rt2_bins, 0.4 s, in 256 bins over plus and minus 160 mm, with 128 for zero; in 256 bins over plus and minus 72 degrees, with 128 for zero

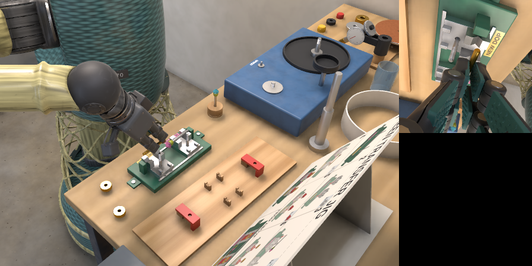R 513 20 89, -24 44 -86, -88 -47 0, 5. Camera 1137 -105 697, -68 25 -68, 34 94 1

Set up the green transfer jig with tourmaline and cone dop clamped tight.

0 128 128 120 128 128 128 255
